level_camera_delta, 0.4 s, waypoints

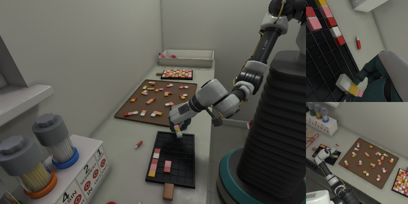R 70 466 514, -7 95 31, -99 -2 -16, 9, tips 16 29 124, 16 61 126, 6 45 63, -10 43 56, -22 42 51. Base. Camera 526, -4 53 85, 100 7 0

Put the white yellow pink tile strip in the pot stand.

R496503486500532501491t501511497i501489497r500500500l500500500 B500500500
